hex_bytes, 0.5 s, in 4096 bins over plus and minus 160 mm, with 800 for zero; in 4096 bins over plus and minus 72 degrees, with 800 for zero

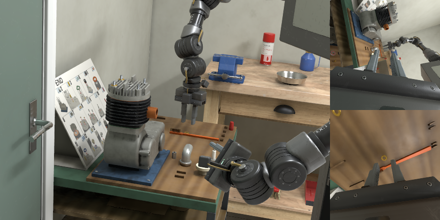R 143 677 1993, 0 100 0, 89 0 -46, 30. L 153 511 1264, -35 9 93, 47 -84 26, 30. Base. Camera 1542, 2 31 95, 100 -8 0

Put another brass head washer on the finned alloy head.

80C80486E800800800BA9800800800800800800BAA800800800
